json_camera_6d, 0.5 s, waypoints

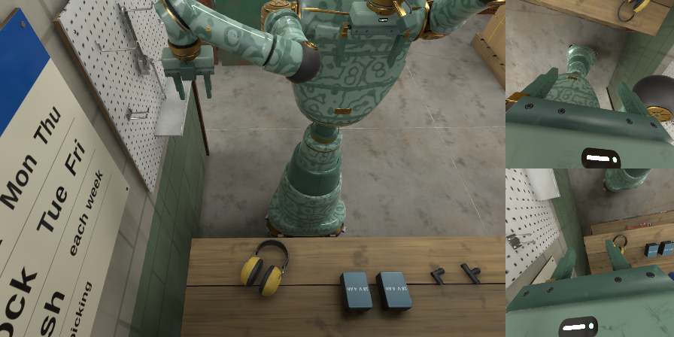R -144 -190 779, 1 55 83, 100 -6 3, 56. L 256 -248 706, 1 59 81, -100 1 0, 110. Camera 1060, -1 -59 -81
{"right": {"position": [-0.144, -0.190, 0.779], "rotation": [-0.067, -0.830, 0.553, 0.998, -0.060, 0.031], "gripper": 0.056}, "left": {"position": [0.256, -0.248, 0.706], "rotation": [0.008, 0.811, -0.585, -1.000, 0.011, 0.001], "gripper": 0.110}}

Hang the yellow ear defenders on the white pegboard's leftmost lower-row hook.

{"right": {"position": [-0.139, -0.165, 0.795], "rotation": [-0.187, -0.858, 0.478, 0.982, -0.164, 0.091], "gripper": 0.056}, "left": {"position": [0.336, -0.250, 0.706], "rotation": [0.008, 0.811, -0.586, -1.000, 0.010, 0.001], "gripper": 0.110}}
